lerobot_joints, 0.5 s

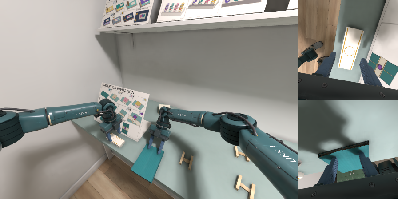R joints 79 13 -104 57 -55 82 68, 458 -29 25, -50 30 -81, -52 -85 0, 50. L joints 86 38 -100 84 -92 77 -75, 522 205 57, 0 0 -100, 86 -52 1, 58. Torso joints 380. Base. Camera 119 0 533, 87 0 -50, 0 -100 0
{"right_j1.pos": 79.1, "right_j2.pos": 13.0, "right_j3.pos": -103.7, "right_j4.pos": 57.2, "right_j5.pos": -55.3, "right_j6.pos": 81.8, "right_j7.pos": 68.3, "right_grip.pos": 45, "left_j1.pos": 85.7, "left_j2.pos": 37.9, "left_j3.pos": -100.1, "left_j4.pos": 83.9, "left_j5.pos": -92.0, "left_j6.pos": 76.7, "left_j7.pos": -74.7, "left_grip.pos": 52, "t1.pos": 380.1, "forward.pos": 0.0, "left.pos": 0.0, "turn_left.pos": 0.0}

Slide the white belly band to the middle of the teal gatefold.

{"right_j1.pos": 78.7, "right_j2.pos": 13.3, "right_j3.pos": -103.9, "right_j4.pos": 57.6, "right_j5.pos": -55.7, "right_j6.pos": 81.0, "right_j7.pos": 68.0, "right_grip.pos": 46, "left_j1.pos": 82.4, "left_j2.pos": 36.8, "left_j3.pos": -100.8, "left_j4.pos": 80.1, "left_j5.pos": -93.5, "left_j6.pos": 73.5, "left_j7.pos": -76.7, "left_grip.pos": 52, "t1.pos": 379.8, "forward.pos": 0.1, "left.pos": 0.1, "turn_left.pos": 0.0}
